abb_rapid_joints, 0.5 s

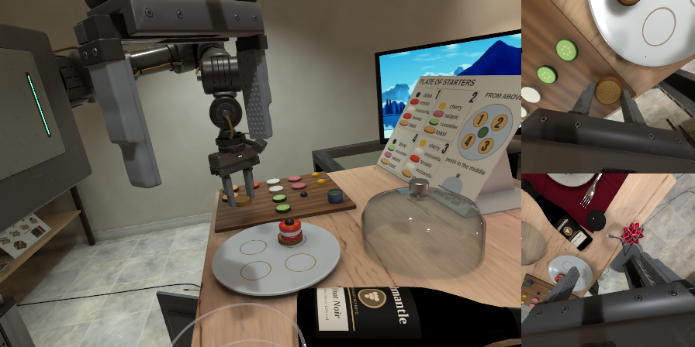R joints 137 31 -115 122 -69 34 -141, 431 -213 305, 0 0 -100, -64 -77 0, 110. L joints 101 41 -115 129 -71 -4 121, 409 269 71, 0 0 -100, -81 -58 0, 45. Torso joints 805. Base. Camera 464 -450 349, 0 95 -30, 99 -5 -15
T_ROB_R: MoveAbsJ [136.7,30.6,-114.8,122.2,-69.3,33.8,-140.9], vmax, fine, tool0;
T_ROB_R: g_MoveTo 110.0;
T_ROB_L: MoveAbsJ [101.3,40.7,-115.5,128.7,-70.6,-4.3,121.1], vmax, fine, tool0;
T_ROB_L: g_MoveTo 45.5;
Set_torso [804.6];
Set_base [0.0,0.0,0.0];

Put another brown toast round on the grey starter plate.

T_ROB_R: MoveAbsJ [137.0,30.6,-114.7,122.0,-69.4,34.2,-141.1], vmax, fine, tool0;
T_ROB_L: MoveAbsJ [102.1,21.7,-111.0,114.1,-70.6,3.7,126.7], vmax, fine, tool0;
T_ROB_L: g_MoveTo 42.6;
Set_torso [802.3];
Set_base [0.1,0.0,0.0];
